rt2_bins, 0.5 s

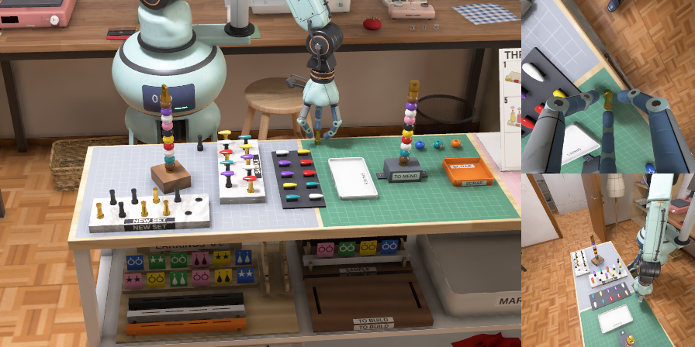R 296 391 39, 0 -1 -100, -40 92 -1, 32, tips 0 -24 147, 21 12 146, -21 12 147. Base. Camera 1926 93 965, -84 8 -54, 8 100 1

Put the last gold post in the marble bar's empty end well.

0 128 128 125 128 128 128 222 128 135 128 124 125 128 134 125 128 128 128 128
